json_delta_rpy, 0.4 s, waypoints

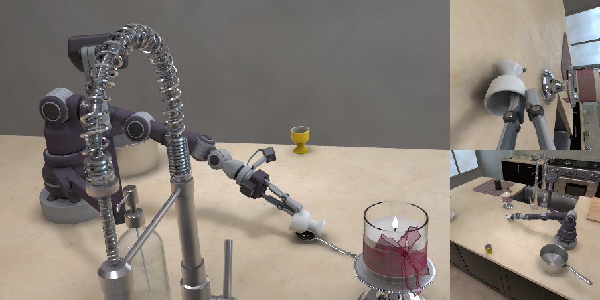R 332 -413 65, 40 -83 -39, 17 -35 92, 4. Camera -255 -1300 671, 41 82 -40, 87 -48 -9

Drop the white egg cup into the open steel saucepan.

{"arm": {"position": {"x": -70.2, "y": 25.2, "z": 0.4}, "rotation": {"roll": 1.0, "pitch": 0.6, "yaw": -26.7}, "grip": 0.00}}
